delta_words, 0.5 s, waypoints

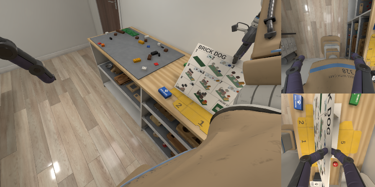R 450 305 483, 0 100 0, 79 0 61, 0, tips 0 -7 145, 0 7 147. L -203 112 93, 0 100 0, 79 0 62, 126, tips 0 75 146, 0 -74 147. Base. Head -38 48. Camera 580, 0 74 67, 100 0 0

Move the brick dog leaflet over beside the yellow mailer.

R right 27 down 15 away 21 tipaway 0t500514492i500478489 L right 0 tipaway 0 B500500500
